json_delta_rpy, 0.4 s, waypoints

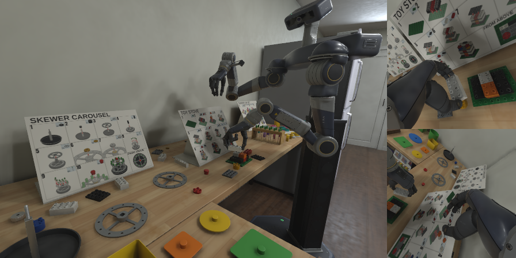R 455 -96 353, 0 -1 -100, 68 74 -1, 38, tips 15 20 125, 24 73 126, 6 73 126, -10 40 66, -22 39 59. L 390 101 102, 1 -1 -100, -89 46 -1, 57, tips 15 -12 124, 24 -84 125, 6 -84 125, -10 -42 56, -22 -42 51. Base. Camera 634 961 373, -4 -98 -21, -100 3 2

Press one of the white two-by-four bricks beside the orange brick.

{"right": {"position": {"x": 0.1, "y": 0.1, "z": 0.0}, "thumb": {"thumb_x": -0.1, "thumb_y": 0.1, "thumb_z": 0.0}, "index": {"index_x": 0.0, "index_y": -0.2, "index_z": 0.0}, "ring": {"ring_x": -0.1, "ring_y": 0.8, "ring_z": -0.9}, "little": {"little_x": 0.7, "little_y": 0.2, "little_z": -0.8}}, "left": {"position": {"x": -59.7, "y": -71.4, "z": -13.0}, "rotation": {"roll": -0.3, "pitch": 0.5, "yaw": -13.3}, "grip": 0.44, "thumb": {"thumb_x": 2.3, "thumb_y": -33.8, "thumb_z": -8.0}, "index": {"index_x": -1.3, "index_y": 17.5, "index_z": -2.0}, "middle": {"middle_x": 0.0, "middle_y": 18.7, "middle_z": -3.9}, "ring": {"ring_x": -0.2, "ring_y": 0.6, "ring_z": 0.2}, "little": {"little_x": 0.3, "little_y": 0.0, "little_z": -0.1}}, "base": {"forward": 0.1, "left": -0.1, "turn_left": 0.0}}
